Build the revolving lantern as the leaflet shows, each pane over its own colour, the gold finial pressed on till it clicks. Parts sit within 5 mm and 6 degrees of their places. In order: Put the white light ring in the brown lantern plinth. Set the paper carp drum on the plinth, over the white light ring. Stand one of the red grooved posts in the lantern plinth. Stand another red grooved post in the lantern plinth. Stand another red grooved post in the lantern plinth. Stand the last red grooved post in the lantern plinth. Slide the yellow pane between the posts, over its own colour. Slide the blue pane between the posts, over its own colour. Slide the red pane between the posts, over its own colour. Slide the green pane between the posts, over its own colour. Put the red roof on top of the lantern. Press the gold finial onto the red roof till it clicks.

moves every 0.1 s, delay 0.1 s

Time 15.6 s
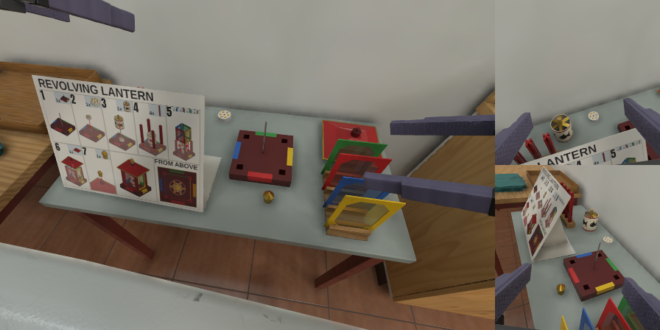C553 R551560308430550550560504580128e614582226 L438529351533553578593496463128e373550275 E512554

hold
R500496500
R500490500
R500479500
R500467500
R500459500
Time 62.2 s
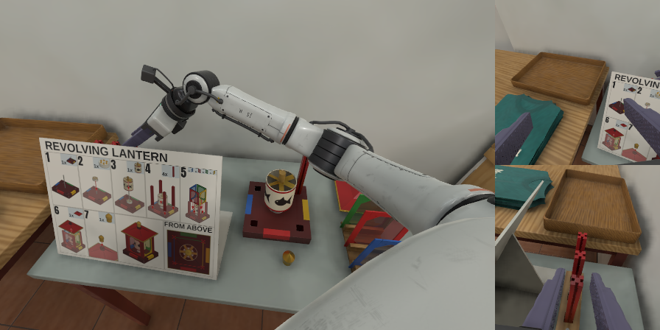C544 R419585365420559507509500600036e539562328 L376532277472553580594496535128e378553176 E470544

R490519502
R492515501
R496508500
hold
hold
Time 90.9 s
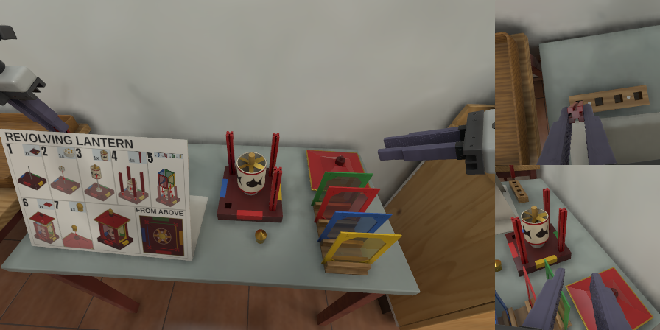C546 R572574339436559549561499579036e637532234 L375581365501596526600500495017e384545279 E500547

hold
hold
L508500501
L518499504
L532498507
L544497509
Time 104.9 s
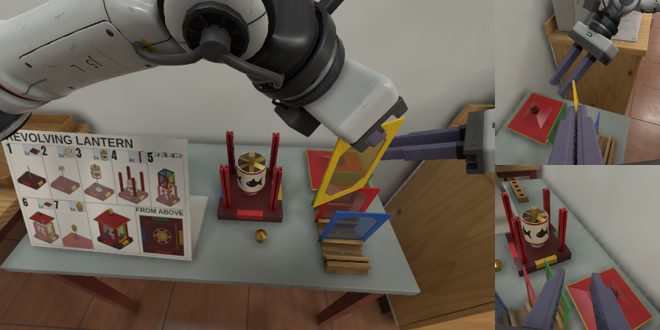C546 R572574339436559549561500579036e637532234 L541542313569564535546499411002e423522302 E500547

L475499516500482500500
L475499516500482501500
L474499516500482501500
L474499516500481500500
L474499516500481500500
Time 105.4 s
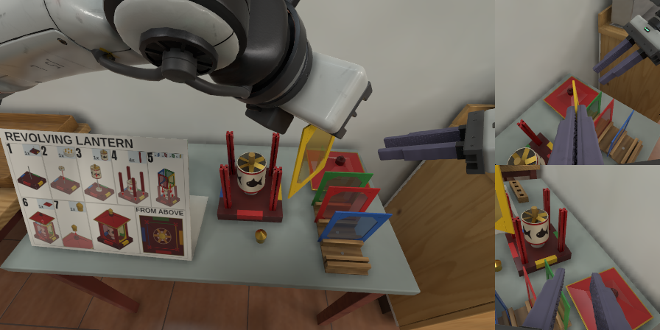C546 R572574339436559549561500579036e637532234 L527542322553564556574499432002e420517301 E500547

L474499516500482501500
L473499515500482501500
L473499515501481500500
L473499515501481500500
L473499514500482501500e502490498
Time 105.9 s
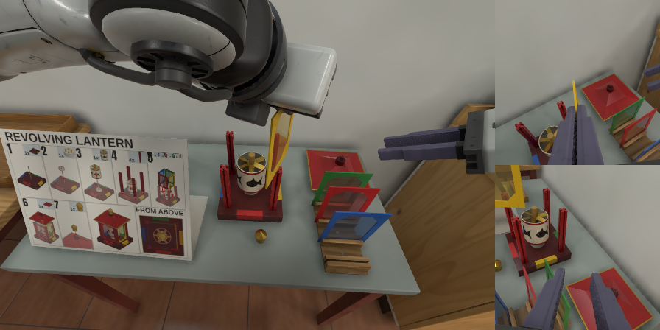C546 R572574339436559549561499579036e637532234 L512541330530564571592499462002e421513300 E500547

L473499514500482501500e502489498
L475501513500482500500e503486497
L478502511500484500500e503484496
L485506507500490501500e501491497
L492510503500495500500
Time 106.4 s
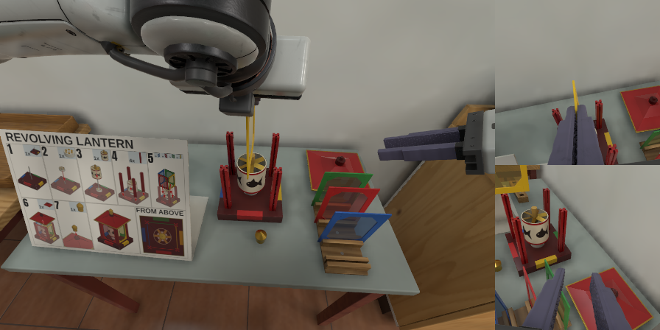C546 R572574339436559549561500579036e637532234 L499542337506564577600500492002e421507299 E500547

L497508502
L499504501
hold
hold
hold
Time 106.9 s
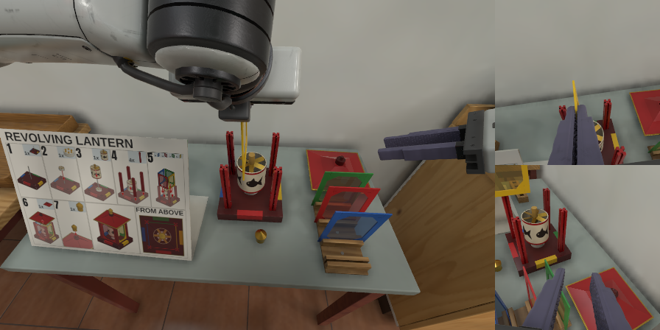C546 R572574339436559549561499579036e637532234 L497545337504564577600499495002e421508299 E500547

L507501505
L514501510
L522502515
L526503518
L528503519
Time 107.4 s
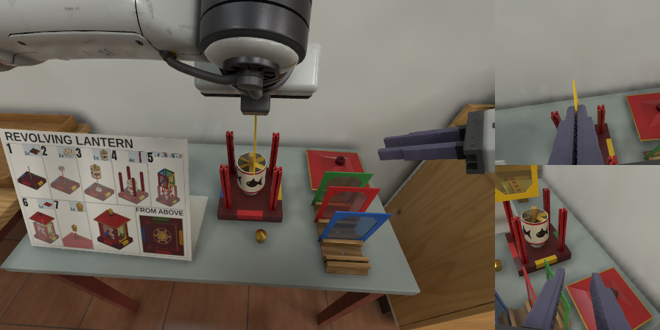C546 R572574339436559549561499579036e637532234 L506546344504564577600500495002e429509300 E500547

L527503519
L523504516
L519505513
L511507507
L504509502500500500500
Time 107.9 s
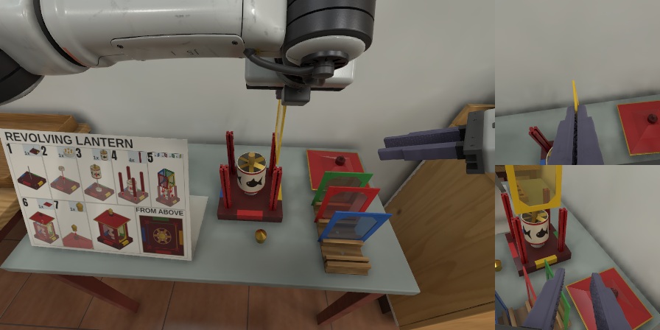C546 R572574339436559549561499579036e637532234 L517548351504564577600500495002e439511302 E500547

L500509500
L500508500
L499505500
hold
hold
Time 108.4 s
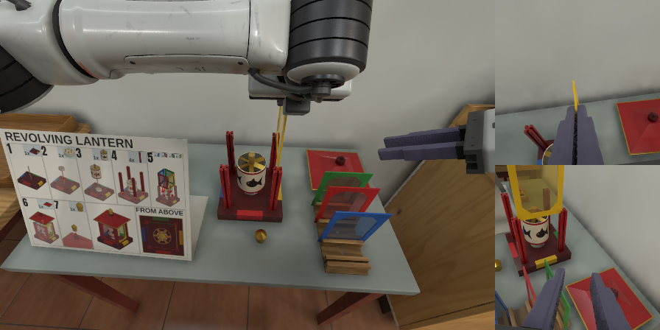C546 R572574339436559549561499579036e637532234 L517552351504564577600500495002e439512302 E500547

hold
L500507500
L500516500
L500528500
L500538500
L500543500
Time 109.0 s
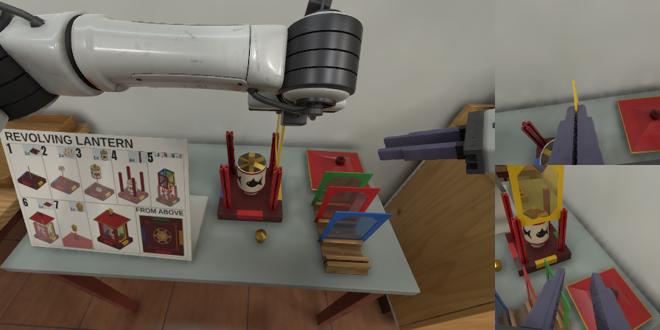C546 R572574339436559549561500579036e637532234 L517561351504564577600500495002e439518303 E500547

L500544500e501520503
L500543500500501501500e502519502
L500540499e505518501
L500532500500500500500
L500521500
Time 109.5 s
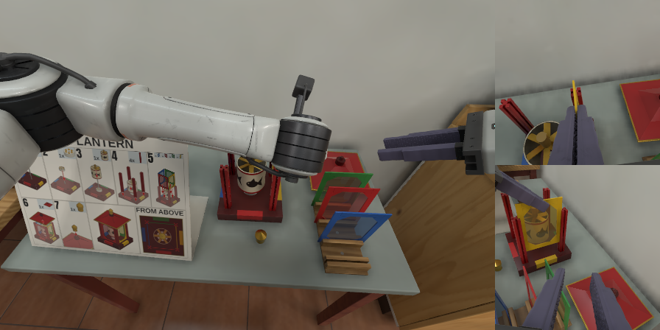C546 R572574339436559549561500579036e637532234 L517584351504564577600501495002e440529304 E500547

L500515500
L500511500
L500506500
hold
hold
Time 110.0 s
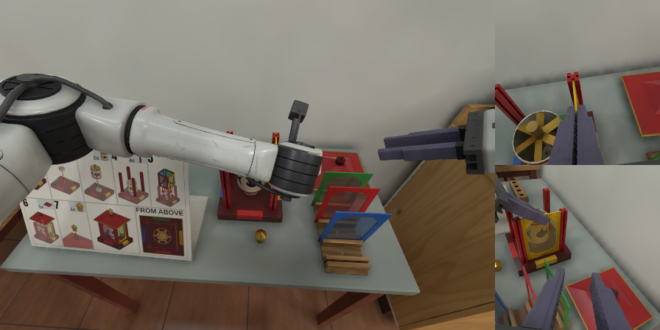C546 R572574339436559549561499579036e637532234 L517590352504564577600500495002e441531304 E500547

L500500500500500500522
hold
hold
hold
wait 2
R500500499500500500488 L500498499
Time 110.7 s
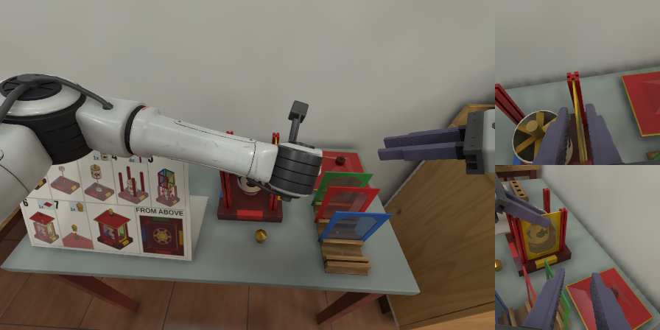C546 R572574339436559549561500579036e637532234 L517590351504564577600500495024e441531304 E500547

R498502496500497500500 L500492497
R496504491500494499500 L499483493
R494506483499490498500 L499468490500501500500
R492509475498486497500 L497457490500502500500
R491510472498483496500 L483462498500503500500
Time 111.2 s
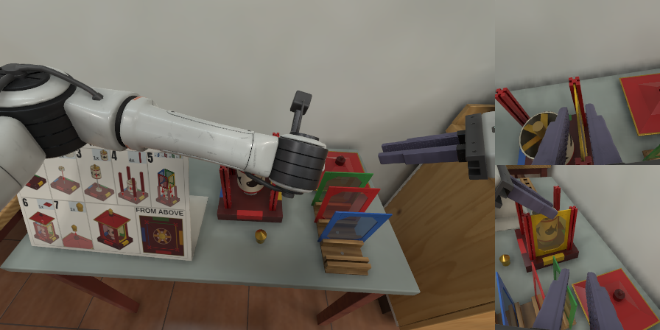C546 R570576334432561541551499586024e637532234 L517579348505563577600500494024e438525304 E500547

R490511471498482496500 L467474508500505500500
R490511471498482496500 L455486514501505500500e444489491
R490511471498483496500 L450493516501505500500
R491511471498483496500 L449496516500505500500
R492510473499484497500 L448497516500505500500
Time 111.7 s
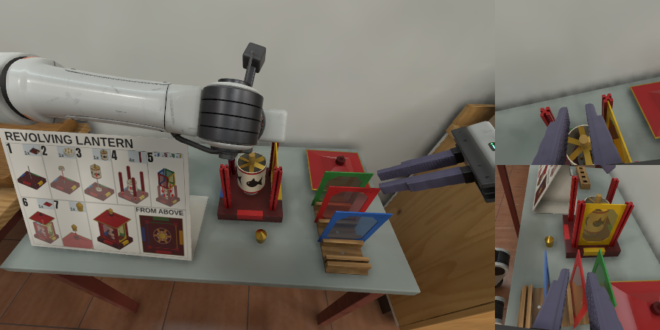C546 R565582318427567516521499598024e637534235 L496569353512563577599500485024e409520298 E500547

R495507481499488498500 L448497515500505500500
R497505488499493498500 L448496515500505500500e449501467
R498502494499496499500 L448496516501505500500e454499464
R499501497 L448496516501505500500
L448497515500505500500
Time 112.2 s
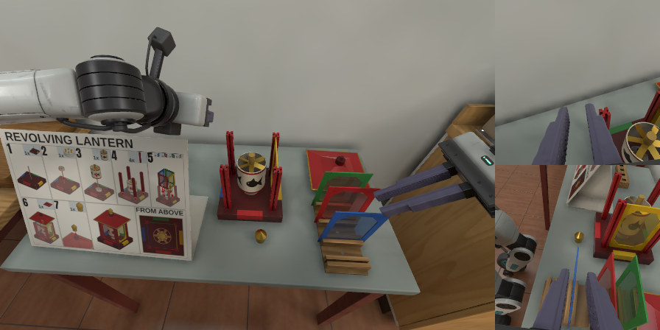C546 R563585310428569503505500600024e637535237 L467567361520562576597500475024e383522279 E500547

L448497515500505500500
L449497515501505500500
L452496514501504500500
L464497511500503500500
L477498507500503501500e494498489
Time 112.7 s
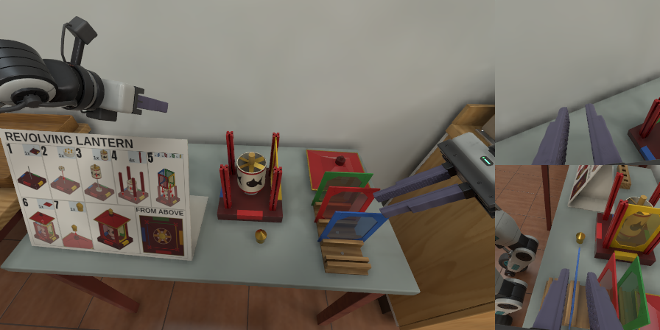C546 R563585310428569503505500600024e637535237 L440565369526561574594500467024e371525263 E500547

L489499504
hold
hold
hold
R497504500501500499500
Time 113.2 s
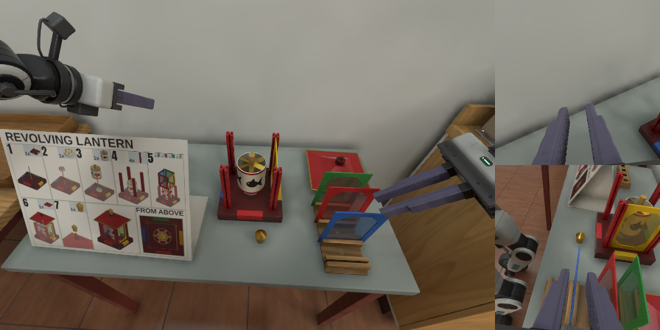C546 R563585310428569503505500600024e637535237 L436565370528562574594500465024e370525262 E500547

R494509500
R490515500502500500500
R489519500503500500500
R490519500
R492515501
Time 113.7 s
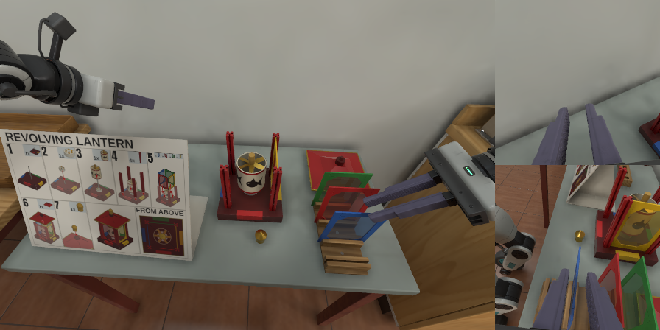C546 R559592310428570505505497600024e636537238 L436565370527562574594501465024e370525262 E500547

R494512501
R495510500
hold
hold
hold
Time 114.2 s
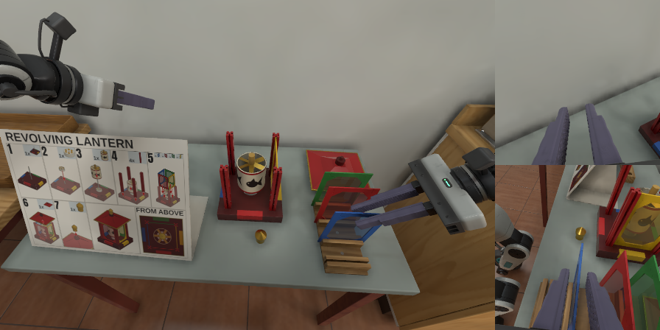C546 R556597310428570506505497600024e636539239 L436565370527562574594501465024e370525262 E500547

R500500500500500500476
hold
hold
hold
hold
hold
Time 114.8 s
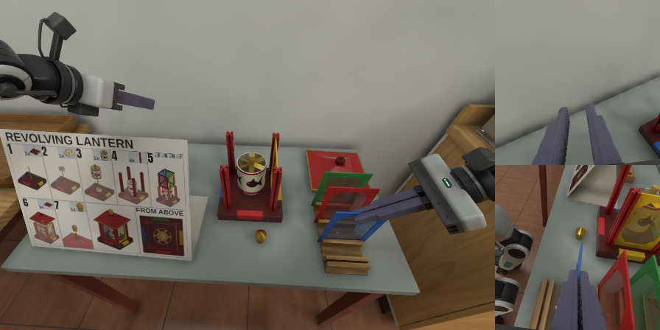C546 R556597310428570506505497600002e636539239 L436565370527562574594501465024e370525262 E500547

R500497500
R500490500
R500482500
R500476499
R500476499
R500480499
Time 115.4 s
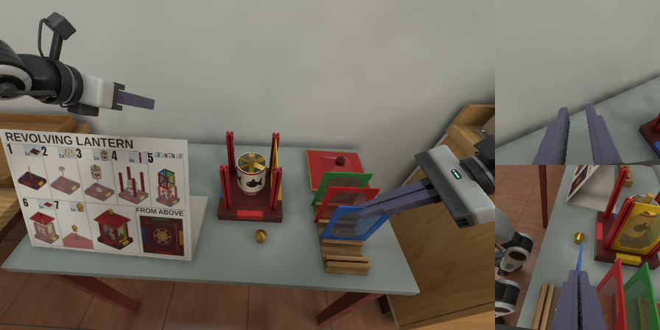C546 R556589310429570506505497600002e636536238 L436565370527562574594501465024e370525262 E500547

R500487500
R500494500
hold
hold
R500494501500502500500
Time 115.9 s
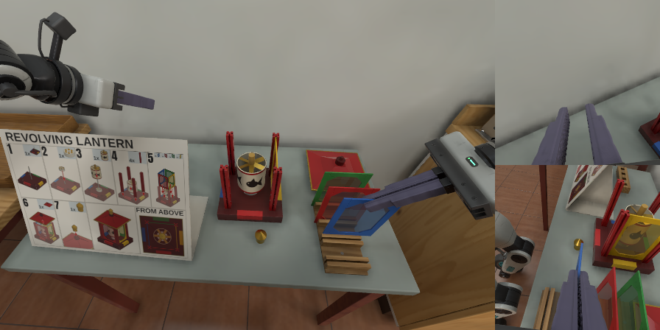C546 R556584310428570506505497600002e636536238 L436565370527562574594501465024e370525262 E500547

R500485502500506500500
R500472502500511500500
R500463502500515501500
R501457503500516501500
R501455504500517501500
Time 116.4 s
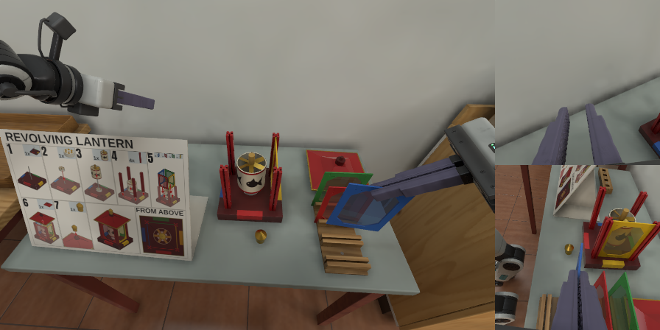C546 R556571311431569519523497597002e637529230 L436565370527562574594501465024e370525262 E500547

R500455504500518501500
R499457504500518501500
R497461505499518501500
R494466506499517501500
R490472508499517500500
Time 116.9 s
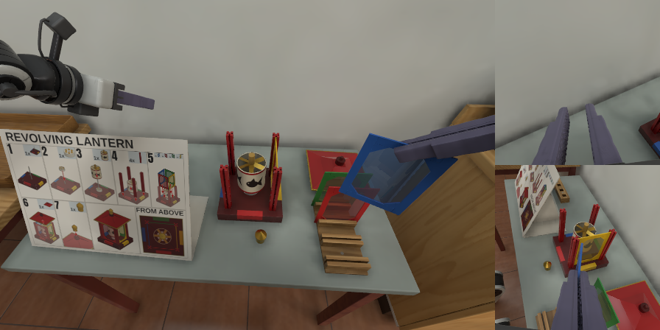C546 R556548313440569540554498584002e637527229 L436565370527562574594501465024e370525262 E500547

R485477509499518501500e498518541
R480483511500518501500e493514551
R477488512500518501500
R472494514500519501500
R468499516499519501500
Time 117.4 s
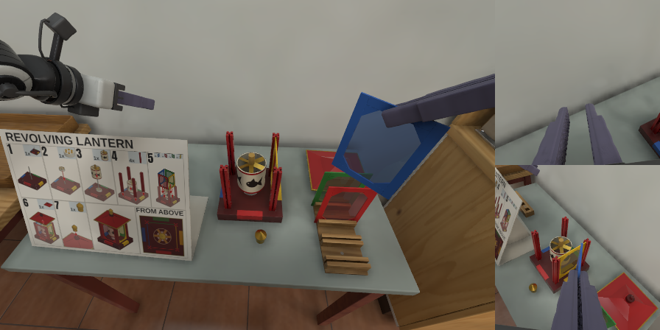C546 R546538319456569558578498562002e631534258 L436565370527562574594501465024e370525262 E500547

R465503517500518501500
R463506517500518501500
R462507516500518501500
R461507516500518501500e448473544
R461508515500518501500e450461532
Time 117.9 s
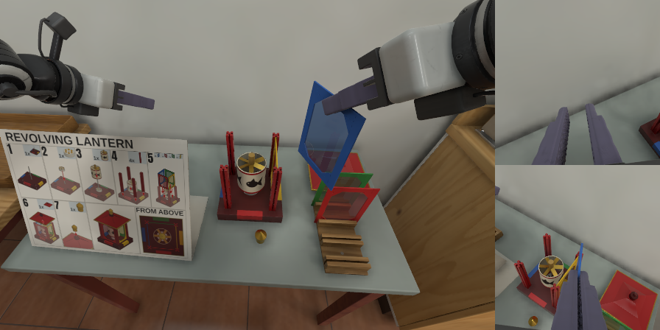C546 R526540327477569569595499532002e605525290 L436565370527562574594501465024e370525262 E500547

R462508515500518501500e450455523
R463508514500517501500e448458517
R466507513499515501500e449465511
R474505510499511501500e461477506
R484504506499507501500e476486502
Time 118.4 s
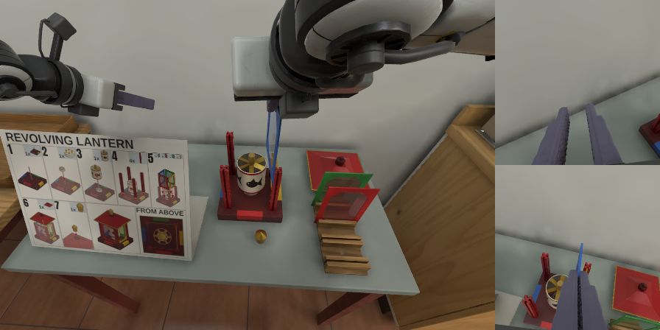C546 R507544335500569572600499500002e579506298 L436565370527562574594501465024e370525262 E500547

R493503503500503501500e489491499
R497501502500501501500e497492497
hold
hold
hold
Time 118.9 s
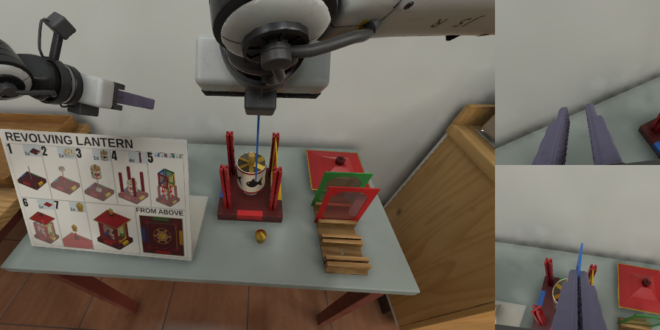C546 R504545337503569572600500495002e576502297 L436565370527562574594501465024e370525262 E500547

R494501505
R487502511
R481503517
R477503521
R475503523
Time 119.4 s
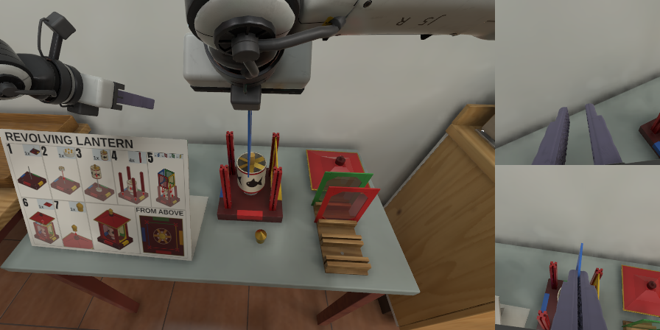C546 R498546342503570572600500495002e569503299 L436565370527562574594501465024e370525262 E500547

R475503522
R479504519
R483506515
R490508509
R497509503
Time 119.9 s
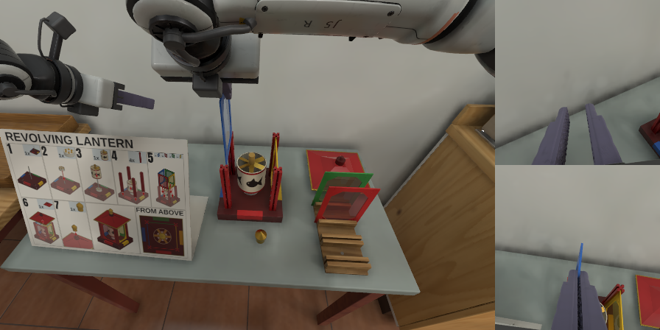C546 R486549352503569572600500495002e559506301 L436565370527562574594501465024e370525262 E500547

R500509500
R501508500
R500505500499500500500
hold
hold
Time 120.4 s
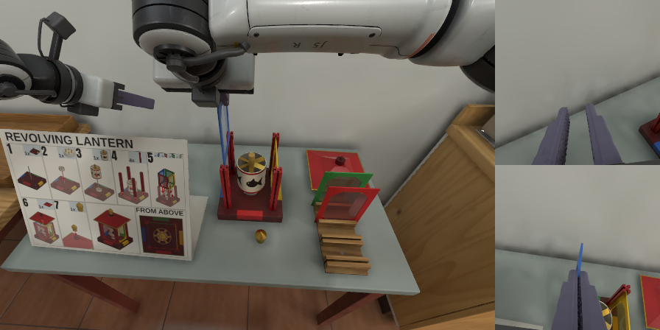C546 R486552353503570572600500496002e559508301 L436565370527562574594501465024e370525262 E500547

hold
hold
R500499500
hold
R500499500
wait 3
R500507500
R500517500
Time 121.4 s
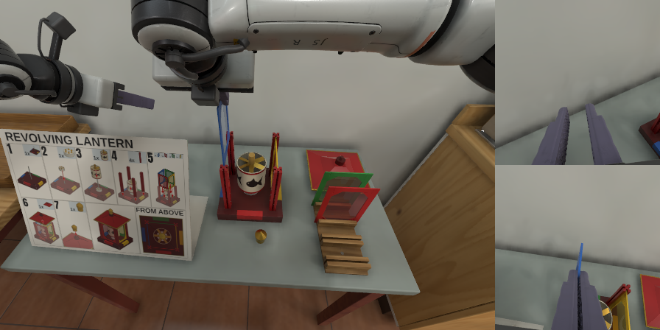C546 R486553353503570571600500496002e559508301 L436565370527562574594501465024e370525262 E500547

R500529500
R500538500
R500543500
R500544500
R500544500
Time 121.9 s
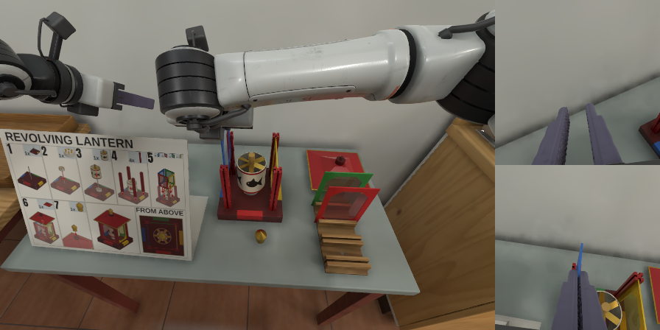C546 R486573353503570572600500496002e559518304 L436565370527562574594501465024e370525262 E500547

R500541500e496517502
R500532500501500500500e495512501
R500522500e496510501
R500515499e499509501
R500510500
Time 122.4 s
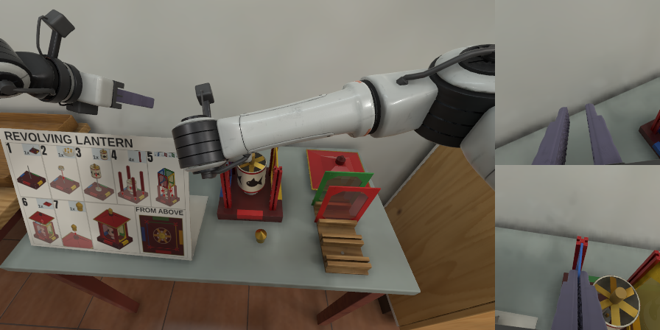C546 R486589353503569572600500496002e557525305 L436564370527562574594501465024e370525262 E500547

R500506500
hold
hold
R500501500500500500522
hold
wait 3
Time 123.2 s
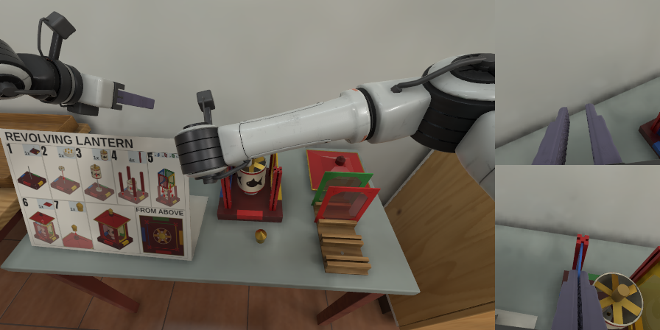C546 R486590353503569572600500496012e557526305 L436565370527562574594501465024e370525262 E500547

hold
R500496498
R500489496
R500478493500499500500
R499466490500497500500
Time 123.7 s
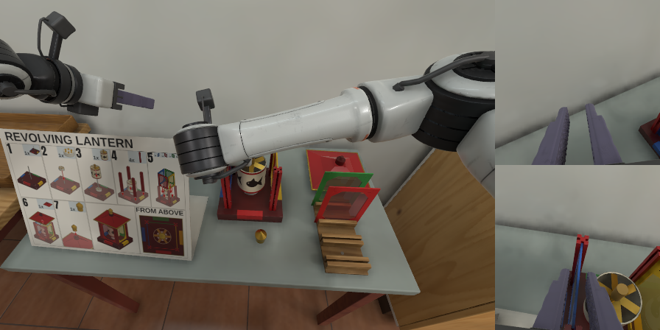C546 R486587351503569572600500496024e558524304 L436565370527562574594501465024e370525262 E500547

R505468490500492500500
R518481492500487500500
R529493493500483500500
R533498493500482500500
R534500492499482500500
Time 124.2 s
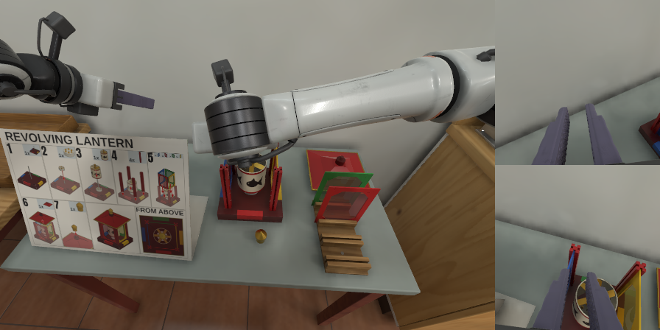C546 R494576347487569571598500518024e581518301 L436565370528562574594500465024e370525262 E500547

R534500491499482500500e562498473
R535500491500482500500
R535500491500483500500
R535501491500483499500
R535501491500482499500
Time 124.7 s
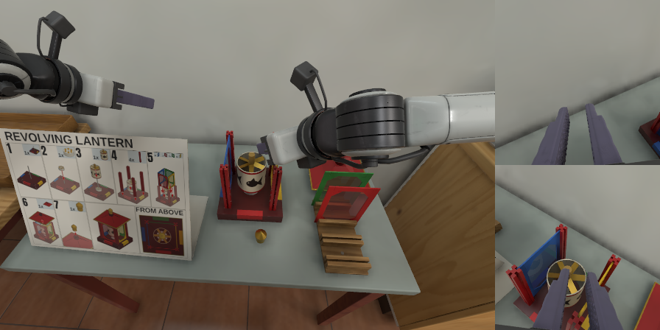C546 R513576342464569563587500549024e613520282 L436564370528562574594500465024e370525262 E500547

R535500490499482500500
R536500490499482500500e533501453
R536500491500482500500
R535500490500482500500
R535501490500482500500
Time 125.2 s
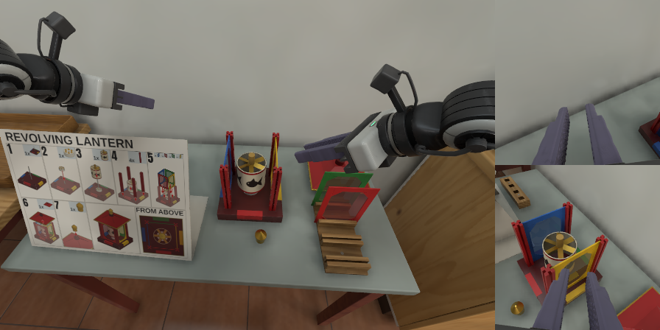C546 R533576337446569547566501575024e631523258 L436565370528562574594500465024e370525262 E500547

R536500489500481499500
R536500488500481499500
R535500488500481500500
R534501489500481500500
R532504489500481500500
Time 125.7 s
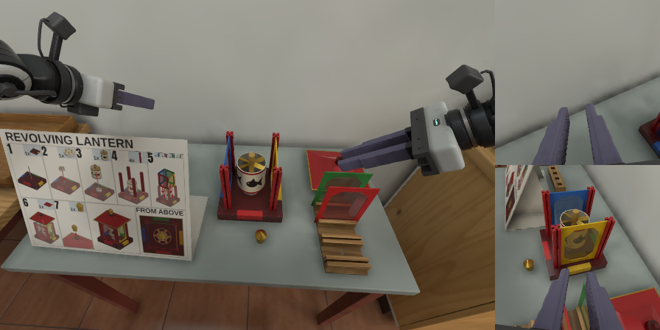C546 R553576331433569526537501593024e635528247 L436565370528562574594500465024e370525262 E500547

R527509490501482500500
R519516492501483500500
R511518495500485500500
R505515497500490499500
R501510498500495499500
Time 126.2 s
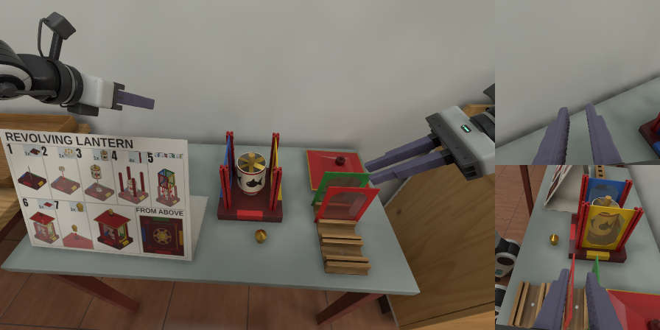C546 R564583327427568505508500600024e633530251 L436565370527562574594501465024e370525262 E500547

R500506499500498499500
hold
hold
R500500500500500500500
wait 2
R498504500
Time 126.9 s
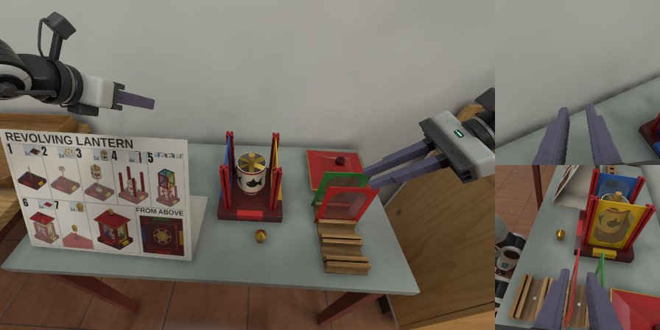C546 R564585326428569503504500600024e633530252 L436565370527562574594501465024e370525262 E500547

R494509500499500500500
R490516500498500500500
R489520500498500500500e497501510
R490518500e498501508
R492514500e499502505
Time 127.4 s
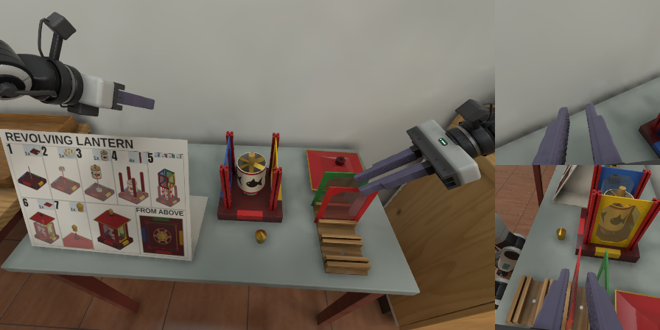C546 R560593326428569501504503600024e632531256 L436565370527562574594501465024e370525262 E500547

R493512500e499502504
R495509500
R497505500
R499502500499500500500
hold
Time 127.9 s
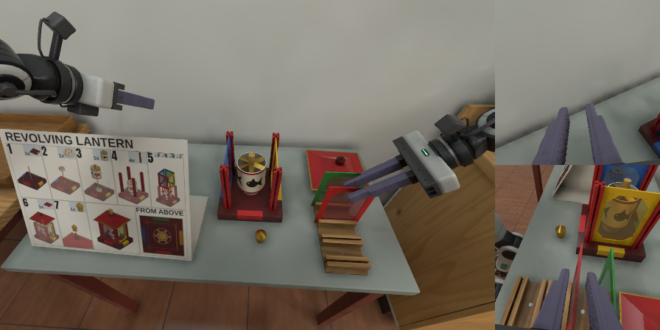C546 R557597326428569501504503600024e631531257 L436565370527562574594501465024e370525262 E500547

R501500500500500500476
hold
hold
hold
hold
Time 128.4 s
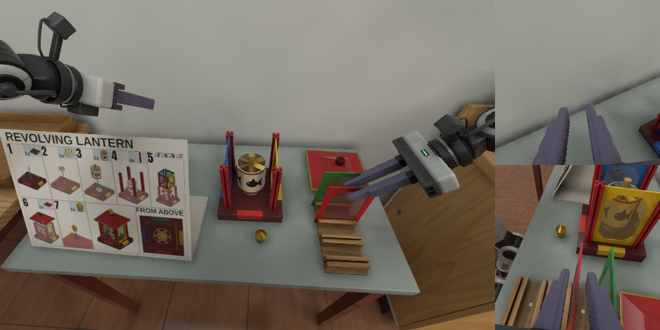C546 R557597326428569501504503600016e631531257 L436565370527562574594501465024e370525262 E500547

hold
R500499500
R500493500
R500486501
R500479501
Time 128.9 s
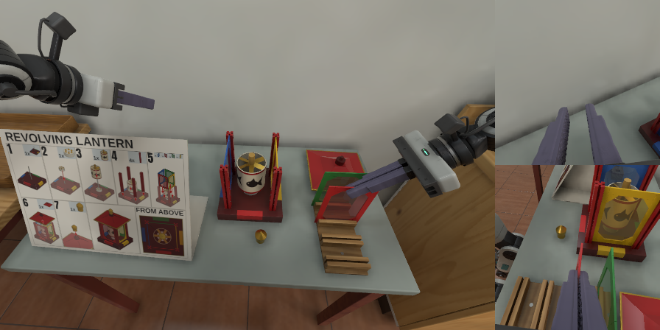C546 R557595326428569501504503600002e631531257 L436565370527562574594501465024e370525262 E500547

R500475501
R500477500
R499483500
R499491500
hold
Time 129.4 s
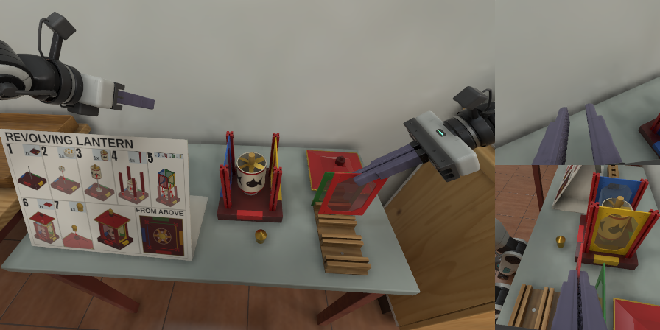C546 R557584326428569501504503600002e632529256 L436565370527562574594501465024e370525262 E500547

hold
hold
R500492500
R500481500
R500465501
